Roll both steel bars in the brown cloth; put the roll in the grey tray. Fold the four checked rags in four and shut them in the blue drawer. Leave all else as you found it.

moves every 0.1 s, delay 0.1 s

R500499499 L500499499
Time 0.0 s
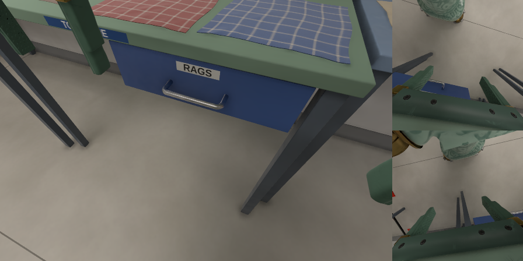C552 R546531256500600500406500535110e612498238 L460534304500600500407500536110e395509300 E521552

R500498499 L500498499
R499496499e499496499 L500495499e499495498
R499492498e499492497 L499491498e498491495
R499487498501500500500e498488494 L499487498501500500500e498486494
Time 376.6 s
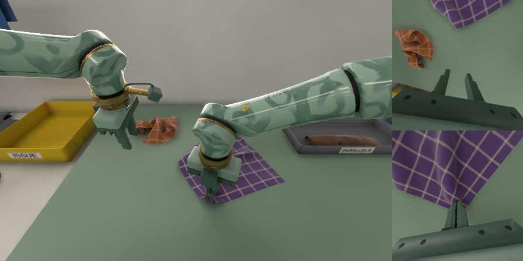C536 R512604324499600507592503462002e574519299 L460578344499598521487521403036e406509287 E500536

hold
R495500496499502500500 L498498499500499500500
R488500492499504500500 L495497499499497499500
R481501488499507500500 L492497499499496499500
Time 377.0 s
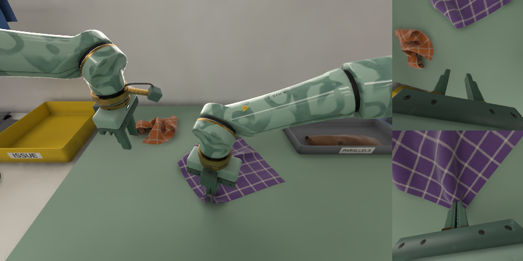C536 R511604323499600506592503461002e573519299 L459578344499598521488520403036e405509286 E500536

R477501485498509500500 L490496499499495499500
R476501484497509500500 L489496499499494499500
R476500484498509501500 L489496499499493499500
R475500484498509501500 L489496499499494499500
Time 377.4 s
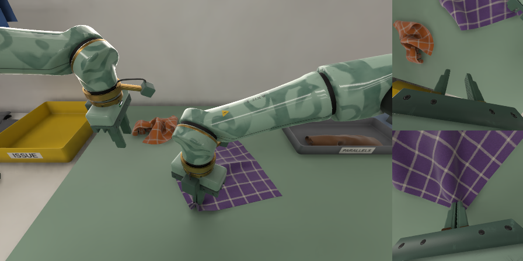C536 R502604318501600503587501451002e566521301 L455576344499598519495519402036e403509285 E500536

R475501484498509500500 L490496498499494499500
R476502484498508500500 L491497498499493498500
R477501485499506501500 L492497499499492498500
R478501486500505501500 L493497499500491499500
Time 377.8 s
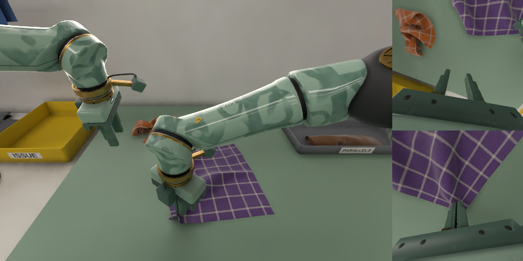C536 R492605311501600500580500440002e557522301 L451575344500598517506517402036e400509283 E500536

R479501487500505500500 L493497499500491499500
R479501487500505500500 L493497499500491498500
R478502486500505501500 L492497499500490498500
R478502486500505501500 L493497499500490499500
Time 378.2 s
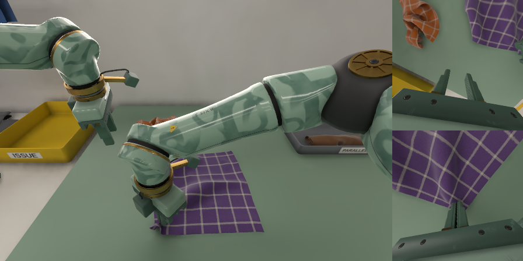C536 R483606306501600500575499434002e548524300 L448574344500599517519517403036e399510282 E500536

R479501487500504500500 L494497499500491499500
R480501487501504500500 L495497499500491498500
R481502487501505500500 L495498499501490498500
R485503490 L495498499501493499500
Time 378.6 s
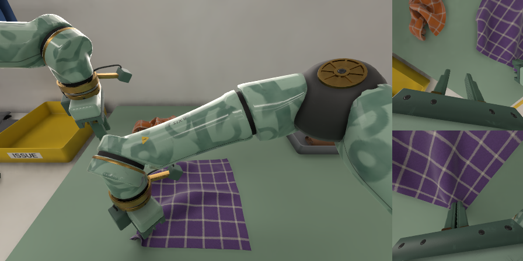C536 R474606301501600500570500429002e540525299 L445573343499599517533516407036e397510281 E500536

R489504493500501501500 L496498499500496500500
R494505495 L497499500500497500500
R497505497
hold
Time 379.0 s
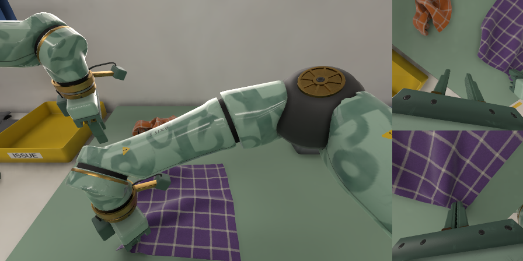C536 R469608297500600501568500427002e535527298 L443573343499598517541516410036e396510280 E500536

R500503499
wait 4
L500499500
hold
hold
L500499500
hold
R500502500499500500534
hold
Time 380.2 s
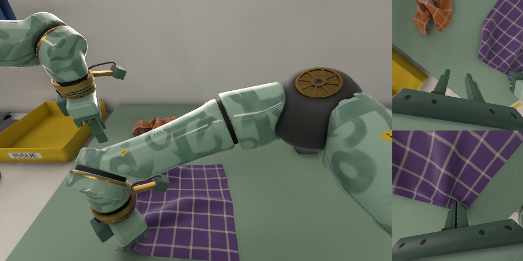C536 R468608297500600501568501427002e535527297 L443572344499598518541516410036e396510280 E500536

hold
R501501500
R501500499 L500499499
hold
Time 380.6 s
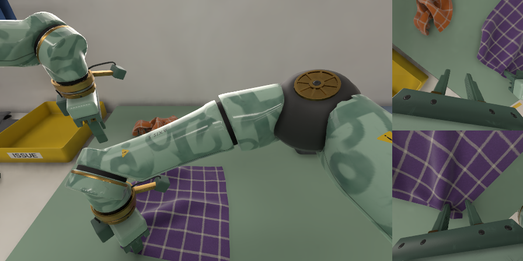C536 R468609297500600500568500427036e535528297 L443572344499598518541516410036e396510280 E500536

hold
R501495499
R502489498
R503484498
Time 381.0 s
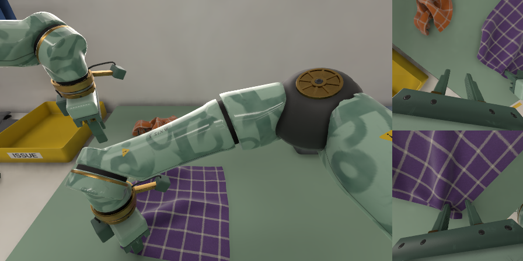C536 R469607297500600500568500427036e535527297 L443572344499598518541516410036e396510280 E500536

R506481497
R514478495500496499500
R524477495500491499500
R532477495500488500500
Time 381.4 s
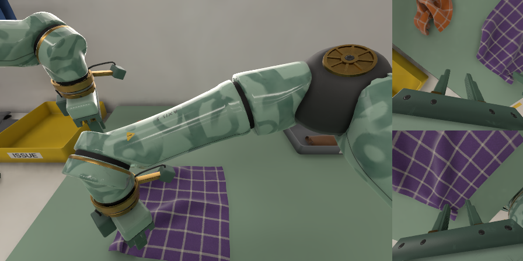C536 R473599295500600500571500429036e539522297 L443572344499598518541516410036e396510280 E500536

R536478495500487500500
R538479495500486499500
R538479494500486499500
R538479494499486499500
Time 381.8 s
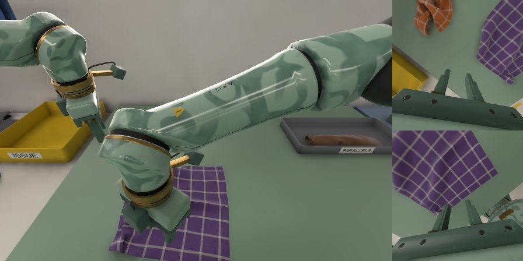C536 R488590293500600501583501445036e554513298 L443572344499598518541516410036e396510280 E500536

R537480495499487499500
R530484496499489499500
R521488497500492499500
R511493498
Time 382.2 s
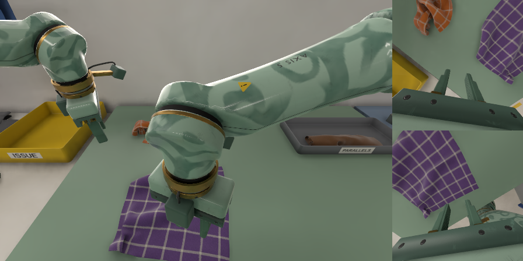C536 R502582291500600501592501460036e569508295 L443572344499598518541516410036e396510280 E500536

hold
hold
hold
hold
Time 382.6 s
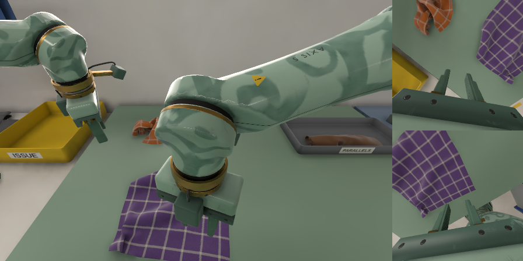C536 R504581291500600501592500462036e572506294 L443572344499598518541516410036e396510280 E500536

E500502
E500516
E500536
E500550
E500545
